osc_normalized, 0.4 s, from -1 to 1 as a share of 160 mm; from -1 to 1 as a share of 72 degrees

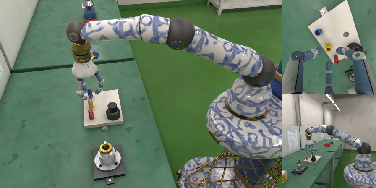R 618 -269 949, 0 0 -100, -30 95 0, 45, tips 0 -30 146, 26 15 146, -26 15 146. Camera 728 509 1559, -30 -71 -63, -92 40 -1

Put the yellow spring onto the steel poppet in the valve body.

[0.005, -0.012, -0.152, 0.000, 0.000, 0.000, 0.66, 0.000, 0.079, 0.000, -0.065, -0.038, 0.000, 0.061, -0.036, 0.000]
